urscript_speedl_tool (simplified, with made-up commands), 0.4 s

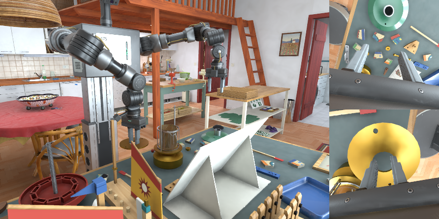R -144 376 898, 0 100 0, -83 0 55, 26. L 288 174 1159, 0 100 0, 83 0 -55, 60. Base. Camera 490, 0 24 97, 100 0 0

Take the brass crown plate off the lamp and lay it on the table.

right: speedl(in_tool([0.001, 0.001, 0.194, 0.00, 0.00, 0.00]), a=5)
right: rq_move(186)
left: speedl(in_tool([0.000, 0.000, 0.000, 0.00, 0.00, 0.00]), a=5)
left: rq_move(115)
set_base([0.000, 0.000, 0.000])
